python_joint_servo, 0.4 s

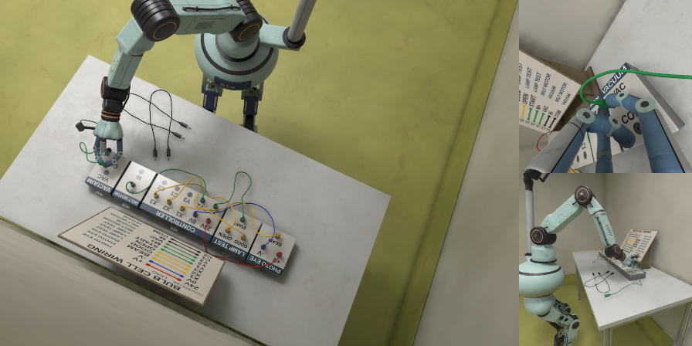R joints 52 42 110 118 50 30, 471 -394 106, 85 -8 -53, -52 8 -85, 17, tips 0 27 100, 11 3 143, -11 2 142. Torso joints 269. Base. Camera 904 15 1531, -31 8 -95, -9 99 11
arm.servo_j([0.906, 0.735, 1.914, 2.063, 0.868, 0.522])
arm.gripper.move(0.017)
arm.move_thumb(0.000, 0.027, 0.100)
arm.move_index(0.011, 0.003, 0.143)
arm.move_middle(-0.011, 0.002, 0.142)
torso.move(0.269)
base.move(0.000, 0.000, 0.000)

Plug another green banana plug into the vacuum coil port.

arm.servo_j([0.886, 0.767, 1.872, 2.083, 0.862, 0.521])
arm.gripper.move(0.002)
arm.move_index(-0.003, 0.001, 0.136)
arm.move_middle(0.003, 0.000, 0.134)
